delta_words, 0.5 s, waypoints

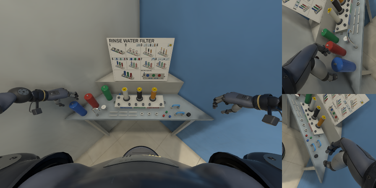R 417 453 221, 0 100 0, -61 0 79, 25, tips 15 27 125, 23 66 126, 7 67 126, -10 41 66, -21 39 60. L -478 546 321, -11 99 13, -77 0 -64, 73, tips 15 -3 124, 24 -91 125, 6 -91 125, -10 -40 66, -21 -39 60. Base. Head 0 55. Camera 736, 0 82 57, 100 0 0

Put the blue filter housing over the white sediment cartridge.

R right 0t500500500i500501500m500500500r500500500l500500500 L right 1 down 52 tipleft 1 open 1t500500500i500499500m500500500r499500500l501500500 B500500500
